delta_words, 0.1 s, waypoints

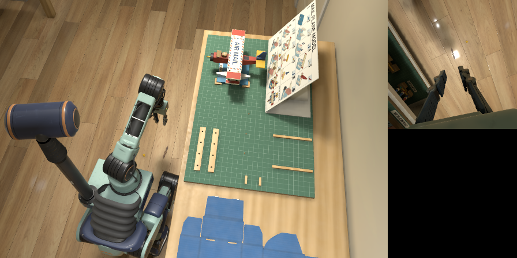R -208 1756 1067, -1 100 0, -95 0 31, 36. Base. Camera 2176, -1 87 50, 100 1 0

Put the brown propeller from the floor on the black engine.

R left 1 down 49 away 1 tipaway 0 B500500500
